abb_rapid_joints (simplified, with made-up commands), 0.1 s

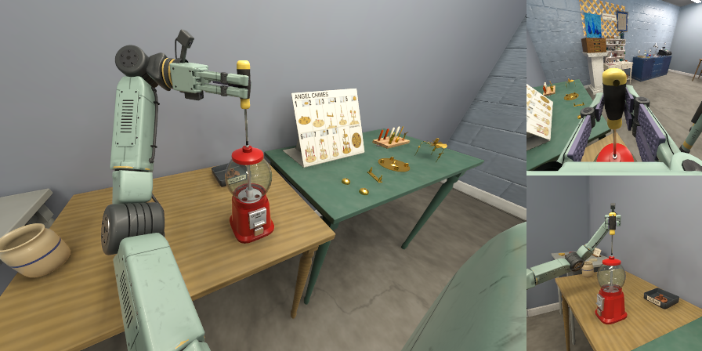R joints -9 92 29 61 39 99 39, 640 -260 473, -64 -76 -13, -76 64 -1, 31. Torso joints 618. Base. Camera 230 -49 522, 70 -46 -55, -55 -83 0
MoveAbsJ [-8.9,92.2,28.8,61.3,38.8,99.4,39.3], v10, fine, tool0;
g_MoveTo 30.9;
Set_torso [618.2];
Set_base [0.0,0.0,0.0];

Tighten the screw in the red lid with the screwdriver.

MoveAbsJ [-12.3,90.7,29.0,68.1,41.2,92.6,36.0], v300, fine, tool0;
g_MoveTo 18.8;
